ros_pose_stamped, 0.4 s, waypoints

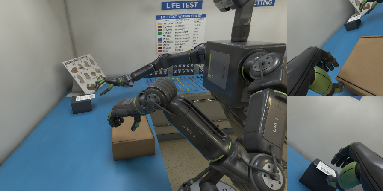R 687 -336 1002, 73 34 -59, 53 24 81, 28, tips 15 25 125, 21 68 126, 4 69 125, -12 70 122, -27 72 109. L 508 181 1058, 11 -29 -95, -78 57 -26, 37, tips 15 -20 125, 21 -73 125, 4 -73 125, -13 -74 121, -27 -75 109. Base. Camera 488 684 1365, -8 -92 -38, -99 10 -4
right_pose: {position: {x: 0.6874, y: -0.3362, z: 1.0024}, orientation: {x: 0.480, y: 0.750, z: 0.384, w: 0.243}}
right_gripper: {position: 0.0283}
right_thumb: {thumb_x: 0.0153, thumb_y: 0.0253, thumb_z: 0.1247}
right_index: {index_x: 0.0207, index_y: 0.0680, index_z: 0.1256}
right_middle: {middle_x: 0.0044, middle_y: 0.0693, middle_z: 0.1252}
right_ring: {ring_x: -0.0120, ring_y: 0.0697, ring_z: 0.1219}
right_little: {little_x: -0.0271, little_y: 0.0725, little_z: 0.1093}
left_pose: {position: {x: 0.5083, y: 0.1815, z: 1.0583}, orientation: {x: 0.438, y: -0.885, z: 0.156, w: 0.015}}
left_gripper: {position: 0.0373}
left_thumb: {thumb_x: 0.0148, thumb_y: -0.0204, thumb_z: 0.1247}
left_index: {index_x: 0.0211, index_y: -0.0729, index_z: 0.1253}
left_middle: {middle_x: 0.0039, middle_y: -0.0725, middle_z: 0.1251}
left_ring: {ring_x: -0.0127, ring_y: -0.0735, ring_z: 0.1213}
left_little: {little_x: -0.0272, little_y: -0.0749, little_z: 0.1093}
base: {forward: 0.0000, left: 0.0000, turn_left: 0.000}

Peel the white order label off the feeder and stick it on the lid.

right_pose: {position: {x: 0.7112, y: -0.3256, z: 0.9815}, orientation: {x: 0.463, y: 0.724, z: 0.432, w: 0.274}}
right_gripper: {position: 0.0153}
right_thumb: {thumb_x: 0.0158, thumb_y: 0.0320, thumb_z: 0.1235}
right_index: {index_x: 0.0207, index_y: 0.0642, index_z: 0.1251}
right_middle: {middle_x: 0.0044, middle_y: 0.0665, middle_z: 0.1252}
right_ring: {ring_x: -0.0130, ring_y: 0.0664, ring_z: 0.1219}
right_little: {little_x: -0.0271, little_y: 0.0688, little_z: 0.1093}
left_pose: {position: {x: 0.5086, y: 0.1820, z: 1.0581}, orientation: {x: 0.438, y: -0.885, z: 0.156, w: 0.016}}
left_gripper: {position: 0.0375}
left_thumb: {thumb_x: 0.0146, thumb_y: -0.0205, thumb_z: 0.1247}
left_little: {little_x: -0.0272, little_y: -0.0749, little_z: 0.1092}
